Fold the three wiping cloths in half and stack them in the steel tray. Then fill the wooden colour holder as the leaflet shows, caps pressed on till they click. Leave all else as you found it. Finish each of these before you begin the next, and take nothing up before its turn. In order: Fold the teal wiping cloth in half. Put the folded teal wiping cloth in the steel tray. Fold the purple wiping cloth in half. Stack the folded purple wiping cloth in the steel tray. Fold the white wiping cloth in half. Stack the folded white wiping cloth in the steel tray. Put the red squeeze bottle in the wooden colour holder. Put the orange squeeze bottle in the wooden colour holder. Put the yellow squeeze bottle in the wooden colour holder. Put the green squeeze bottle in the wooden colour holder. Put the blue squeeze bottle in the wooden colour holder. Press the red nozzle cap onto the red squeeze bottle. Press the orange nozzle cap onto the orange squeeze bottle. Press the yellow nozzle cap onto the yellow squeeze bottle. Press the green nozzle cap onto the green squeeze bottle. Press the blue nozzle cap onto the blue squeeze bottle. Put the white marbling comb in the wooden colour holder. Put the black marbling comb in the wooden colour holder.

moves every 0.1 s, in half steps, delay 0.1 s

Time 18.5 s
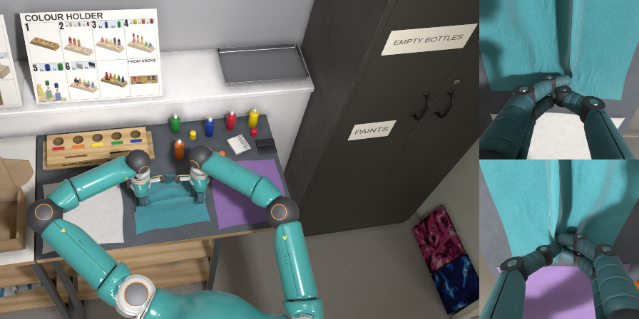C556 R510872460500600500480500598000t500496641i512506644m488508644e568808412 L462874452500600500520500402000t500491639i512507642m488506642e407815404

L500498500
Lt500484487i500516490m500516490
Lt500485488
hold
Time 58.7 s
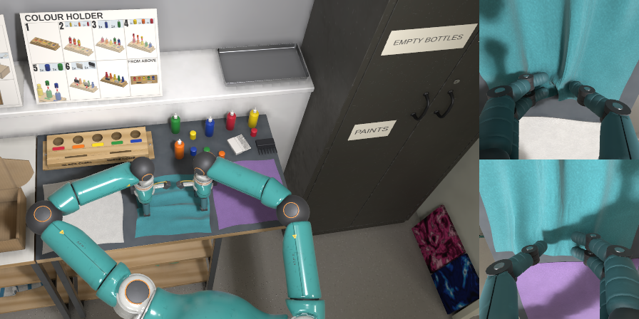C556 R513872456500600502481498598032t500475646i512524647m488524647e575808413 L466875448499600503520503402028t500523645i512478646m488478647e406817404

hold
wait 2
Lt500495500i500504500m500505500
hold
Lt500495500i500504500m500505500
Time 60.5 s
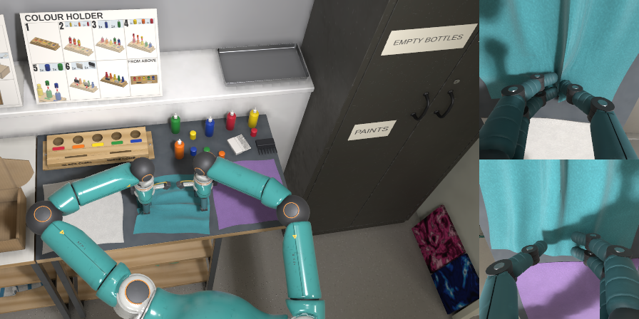C556 R513872455500600502481498598032t500475646i512524647m488524647e575808413 L466875448499600503520503402000t500509647i512490648m488492648e406817404

hold
Lt500496498i500503498m500504498
Lt500492497i500505497m500507497
hold
hold
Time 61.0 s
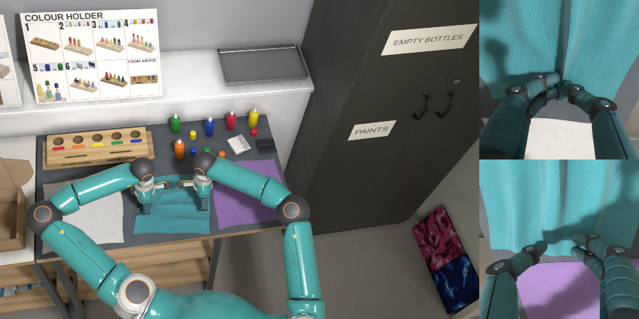C556 R513872455500600502481498598032t500475646i512524647m488524647e575808413 L466875448499600503520503402000t500510647i512493648m488493648e406817404

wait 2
L500500500
L500498500
L500496500
L500492500
L500488500
L500488500
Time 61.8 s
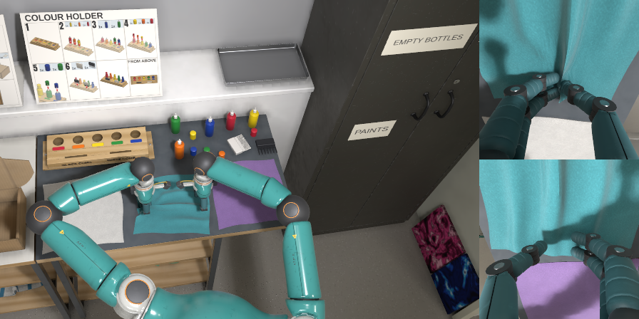C556 R513872456500600502481498598032t500475646i512524647m488524647e575808413 L466874448499600503520503402000t500509647i512492648m488494647e406817404

L500488500
L500488500
L500488500
L500488500
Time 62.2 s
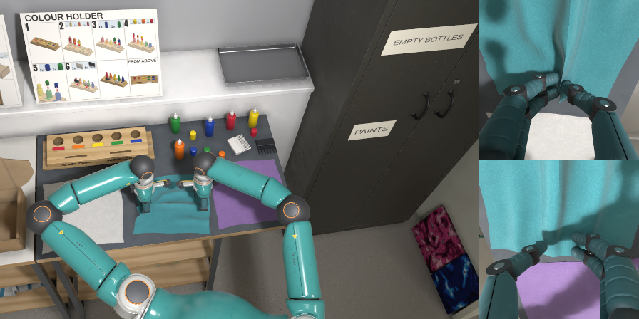C556 R513872456500600502481498598032t500475646i512524647m488524647e575808413 L466872448499600503520503402000t500509647i512492648m488494647e406817404

L500490500
L500492500
L500494500
L500494500
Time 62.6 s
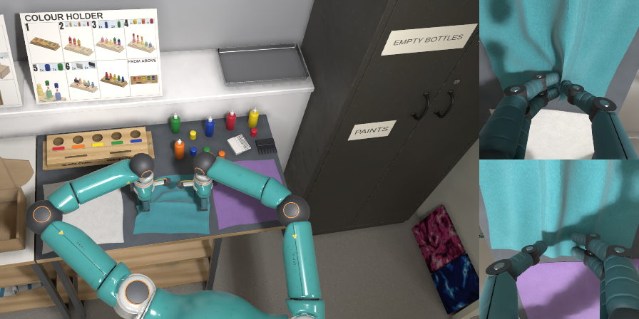C556 R513872456500600502481498598032t500475646i512524647m488524647e575808413 L466870448499600503520503402000t500509647i512492648m488494647e406816404

hold
hold
hold
R500502500
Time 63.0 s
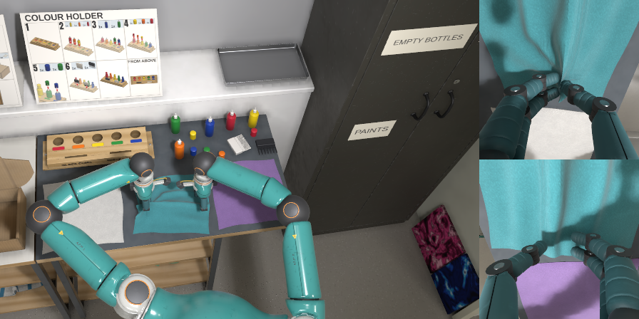C556 R513872456500600502481498598032t500475646i512524647m488524647e575808413 L466869448499600503520503402000t500509647i512492648m488494647e406816404

R500504500
R501506497
R501508496
R501510497
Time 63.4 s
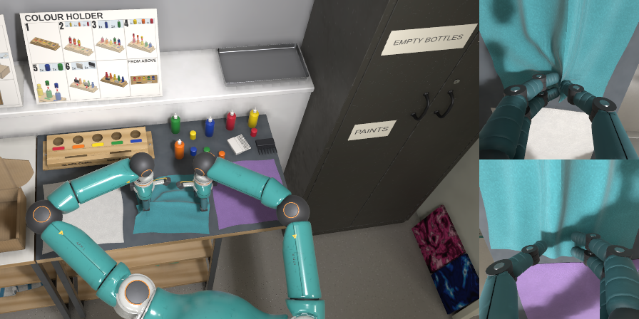C556 R513873455500600502480498598032t500475646i512524647m488524647e575808413 L466869448499600503520503402000t500509647i512492648m488494647e406816404

R501510497
R501508497
R501508497
R501508497
